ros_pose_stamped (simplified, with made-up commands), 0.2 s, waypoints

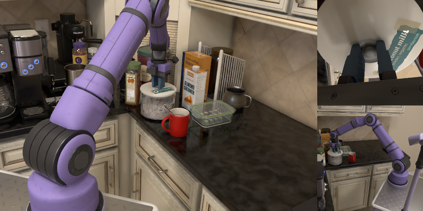R 942 -114 143, 0 -1 -100, -35 -94 1, 22. Camera -297 -426 641, 88 22 -42, 26 -97 4
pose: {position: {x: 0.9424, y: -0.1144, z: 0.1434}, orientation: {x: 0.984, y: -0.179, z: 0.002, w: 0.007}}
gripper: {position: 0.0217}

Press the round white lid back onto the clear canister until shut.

pose: {position: {x: 0.9426, y: -0.1149, z: 0.1425}, orientation: {x: 0.984, y: -0.179, z: 0.002, w: 0.007}}
gripper: {position: 0.0000}
